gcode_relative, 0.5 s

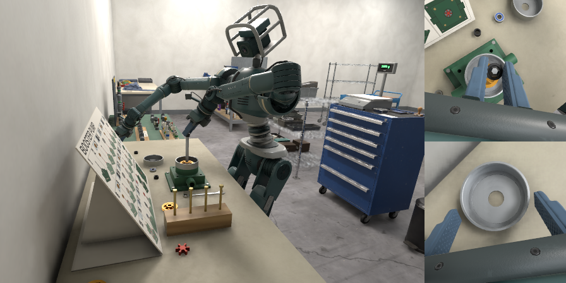R 633 -432 53, 44 -38 -81, -66 -75 0, 97. L 410 83 226, 35 -49 -80, -81 -59 0, 20. Base. Camera 819 1100 523, -44 -85 -29, -89 45 4

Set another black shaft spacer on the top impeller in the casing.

T1 G91 G1 X16.1 Y-14.3 Z-25.1 A-0.1 B0.2 C-0.4 S110.0
T2 G91 G1 X0.4 Y0.3 Z-81.0 A0.0 B0.0 C0.0 S0.0
